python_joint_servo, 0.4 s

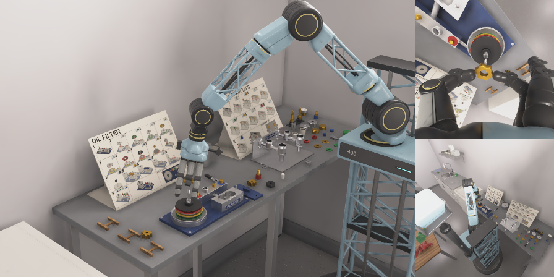R joints 36 40 -4 99 1 32 -78, 623 -473 173, 10 -13 -99, 79 62 -1, 33, tips 0 -30 159, 30 99 175, 0 26 160, -30 94 176. Torso joints 610. Base. Camera 2008 852 1209, -68 -61 -41, -67 74 1
arm.servo_j([0.627, 0.700, -0.077, 1.724, 0.013, 0.558, -1.358])
arm.gripper.move(0.033)
arm.move_thumb(0.000, -0.030, 0.159)
arm.move_index(0.030, 0.099, 0.175)
arm.move_middle(0.000, 0.026, 0.160)
arm.move_ring(-0.030, 0.094, 0.176)
torso.move(0.610)
base.move(0.000, 0.000, 0.000)

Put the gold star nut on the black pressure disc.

arm.servo_j([0.627, 0.729, -0.072, 1.726, 0.013, 0.518, -1.355])
arm.gripper.move(0.019)
arm.move_thumb(0.000, -0.024, 0.156)
arm.move_index(0.030, 0.098, 0.175)
arm.move_middle(0.000, 0.019, 0.157)
